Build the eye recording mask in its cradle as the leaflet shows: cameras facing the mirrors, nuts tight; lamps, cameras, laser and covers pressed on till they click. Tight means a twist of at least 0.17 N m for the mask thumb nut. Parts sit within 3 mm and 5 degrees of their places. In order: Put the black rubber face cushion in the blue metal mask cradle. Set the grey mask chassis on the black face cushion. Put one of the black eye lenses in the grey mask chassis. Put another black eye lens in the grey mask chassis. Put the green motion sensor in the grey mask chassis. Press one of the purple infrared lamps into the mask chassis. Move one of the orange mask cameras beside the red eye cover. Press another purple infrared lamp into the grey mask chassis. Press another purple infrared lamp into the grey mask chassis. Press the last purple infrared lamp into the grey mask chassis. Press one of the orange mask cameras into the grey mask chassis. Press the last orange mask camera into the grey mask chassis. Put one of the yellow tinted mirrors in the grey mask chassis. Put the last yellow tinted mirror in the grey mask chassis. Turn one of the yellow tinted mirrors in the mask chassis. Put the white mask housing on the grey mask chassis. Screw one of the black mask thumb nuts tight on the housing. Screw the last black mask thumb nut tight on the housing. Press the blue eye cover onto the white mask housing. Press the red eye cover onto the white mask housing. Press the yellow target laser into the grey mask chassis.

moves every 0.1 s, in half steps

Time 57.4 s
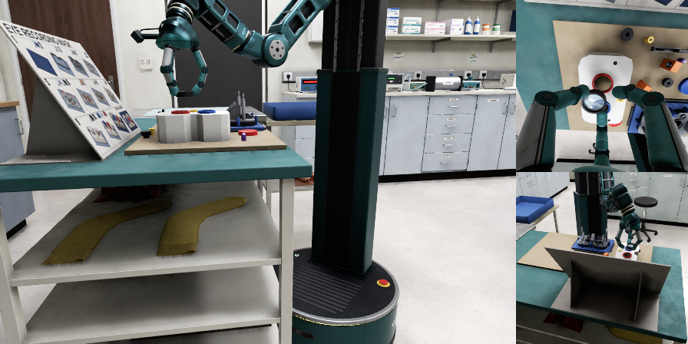C515 R454505468500600500534500594044t500469653i523513652m472516652e508482514

R545502627501528496500
R545502627502528498500
R543502627502526498500
R543504627501526496500
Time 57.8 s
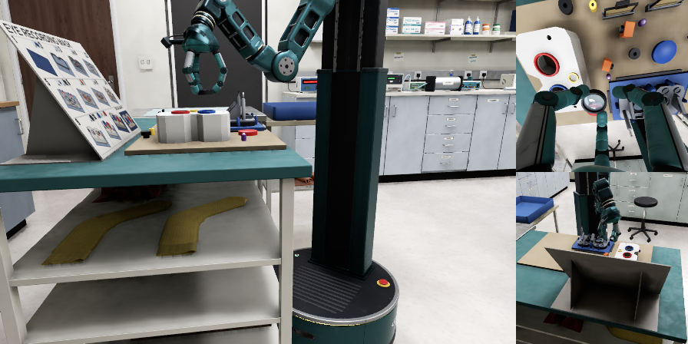C515 R463505495501600499552500586044t500469653i523513652m472516652e518492527

R542502625501526496500
R542502619502526498500
R538502612502524500500
R535502602500522502500
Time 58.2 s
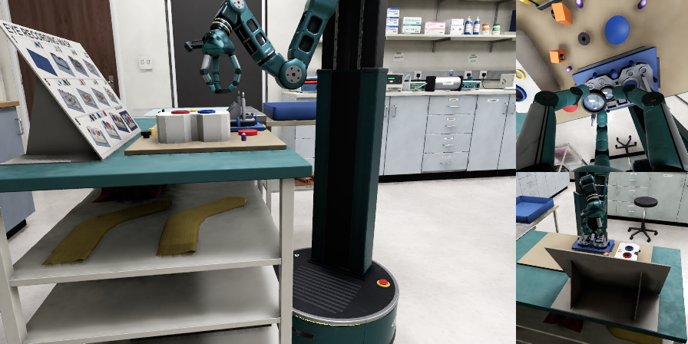C515 R472505519502600499567500575044t500469653i523513652m472516652e527497538

R532504594500520502500
R527510575500516500500
R520520556502512498500
R511534533503508495500
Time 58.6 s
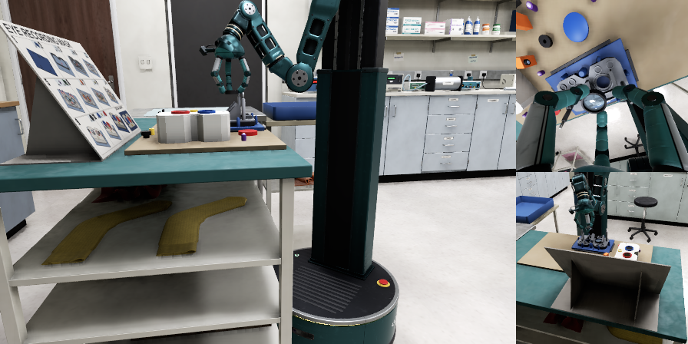C515 R478507536501600498575501566044t500469653i523513652m472516652e534499544

R504542516505504493500
R501530504
R500510500502500498500
R500500500
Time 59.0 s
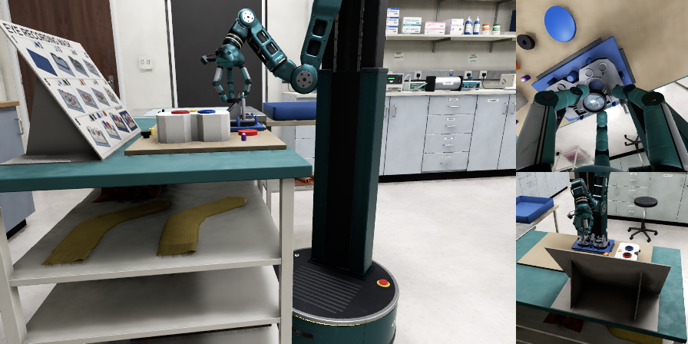C515 R479513538504600500576497565044t500469653i523513652m472516652e538500544

hold
R500502500
R500518500
R500534500498500498500
R500540502
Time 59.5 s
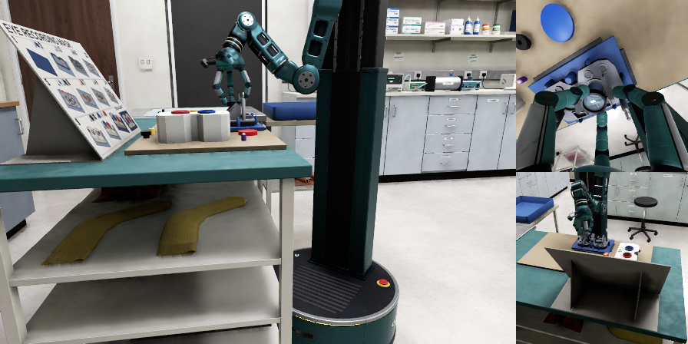C515 R479517538505600499576497565044t500469653i523513652m472516652e540500544

R500538502
R500530500
R500520500
R500510500
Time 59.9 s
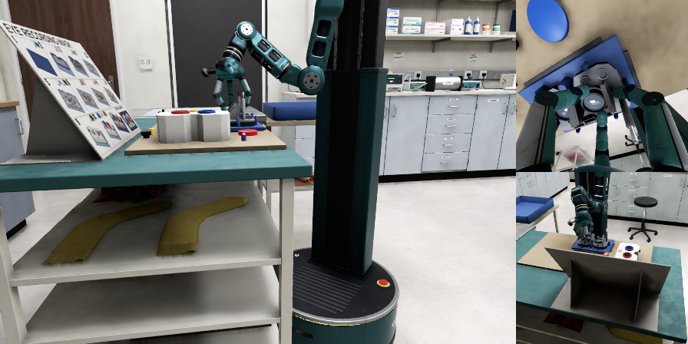C515 R479523538505600499576497565044t500469653i523513652m472516652e544501543

R500504500
hold
hold
R500500500
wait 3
Rt500502499m502499500
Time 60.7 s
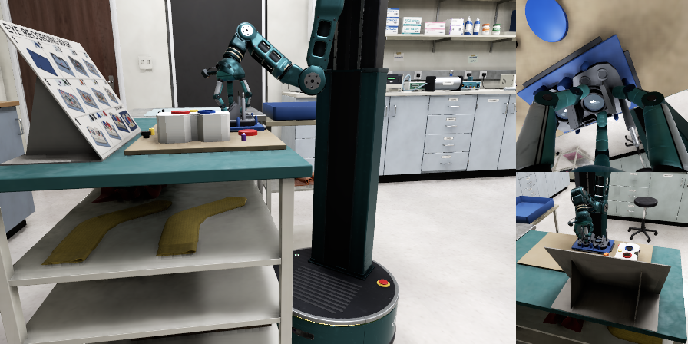C515 R479523538505600499576497565044t500469653i523513652m472516652e544501543

Rt500501500m501500500
Rt500499500i501500500m499500500
Rt500498500i502501500m498501500
Rt500498500i503502500m498501500
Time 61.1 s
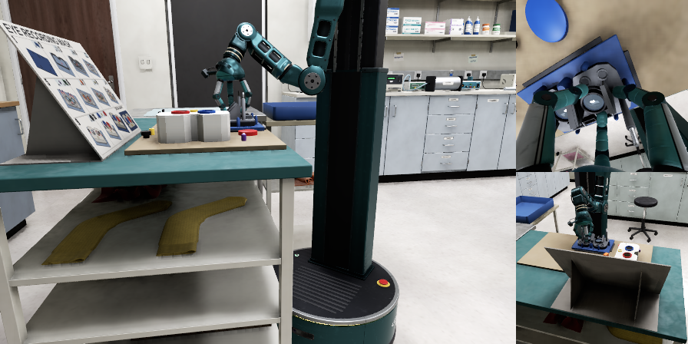C515 R479523538505600499576497565046t500467653i524514652m471517652e544501543

Rt500497500i503502500m497502500
Rm497502500
Rm497502500
hold
Ri502501500
Ri503502500m501499500
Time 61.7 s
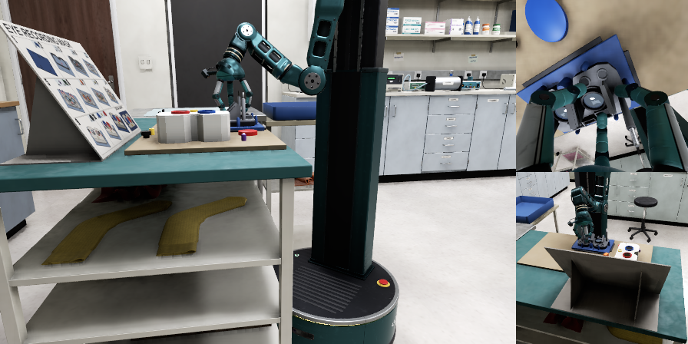C515 R479523538505600499576497565053t500464653i527516652m468518652e544501543

Rt500501500i503502501
hold
R500490500
R500468500500496500500
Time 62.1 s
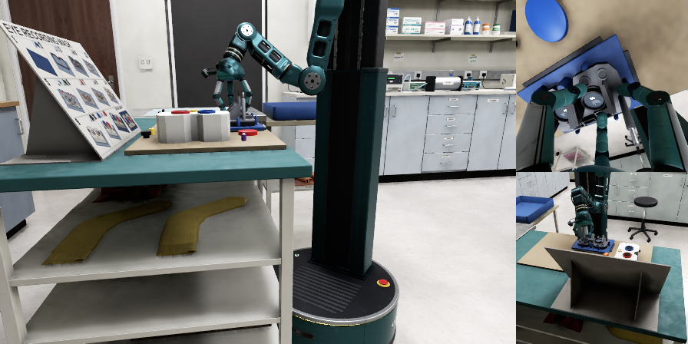C515 R479523538505600499576497565054t500465653i530517652m469518652e544501543

R494450499500492500500t500505500i496498500m503498501
R480446501500488502500t500511500i491495500m508495501
R456454500498482502500t500513500i489494500m510494500
R422472503498478502500t500506500i494497500m510494500
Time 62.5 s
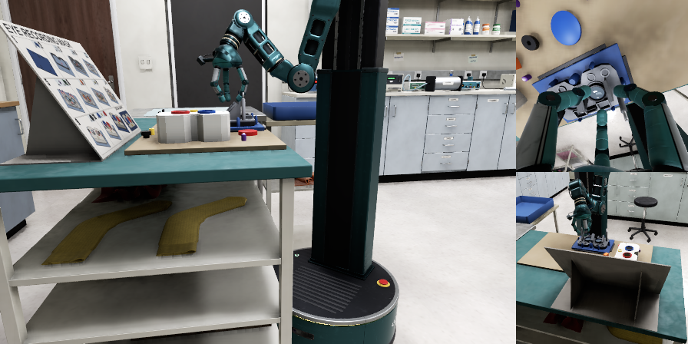C515 R474512538503600499570498571038t500474653i524514653m475514653e533499545

R393488503500476502500t500504500i495497500m506497500
R377496504500476502500t500503499i497498499m503498499
R375500502500474502500t500505498i496498498m502499498
R375500502501474504500t500501500i499499500m501499500
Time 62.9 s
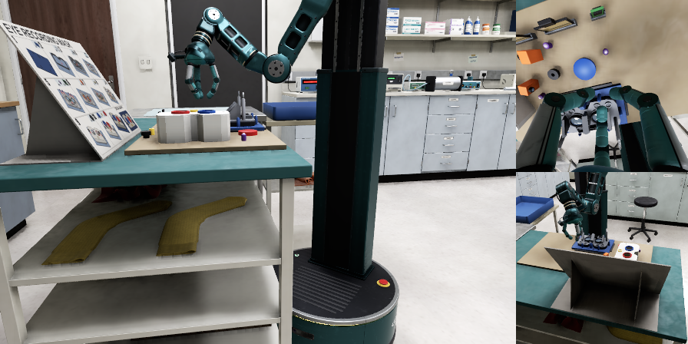C515 R450511539503600499556499582026t500479652i519511652m481511652e513490547

R379506503501476506500
R387520504499476506500m500500501
R404532504499478504500
R430534502501484504500
